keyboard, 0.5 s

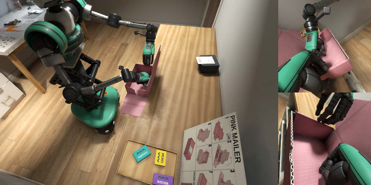R -7 777 687, 13 99 9, 79 -16 59, 0, tips 21 44 80, 18 41 122, 6 44 74, -10 40 66, -22 39 60. L 12 701 823, -2 100 -4, 24 5 97, 19, tips 15 -31 124, 21 -65 125, 4 -65 125, -13 -68 121, -27 -68 109. Base. Camera 1591, -4 79 62, 100 6 0

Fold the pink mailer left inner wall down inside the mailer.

L> f6 w1 z4 thumb 0 1 1 middle 1 -1 0 ring 0 1 1
